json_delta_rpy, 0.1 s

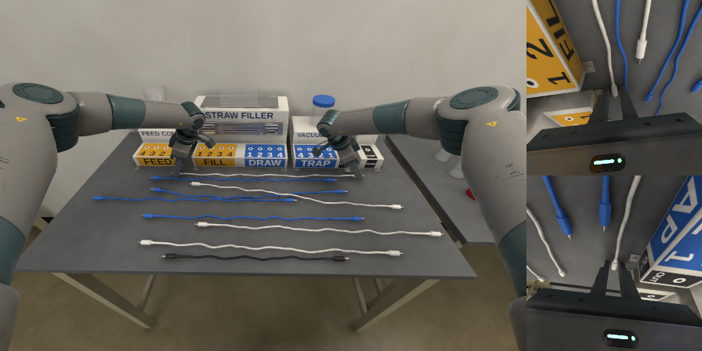R 736 -350 17, 0 -58 -82, 100 0 0, 22. L 735 347 16, 0 42 -91, -100 -1 0, 22. Base. Camera 140 2 567, 73 1 -69, 2 -100 0

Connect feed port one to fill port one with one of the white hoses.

{"right": {"rotation": {"roll": 0.2, "pitch": 0.0, "yaw": 0.0}, "grip": 0.00}, "left": {"position": {"x": -0.3, "y": 0.2, "z": -0.1}, "grip": 0.00}}
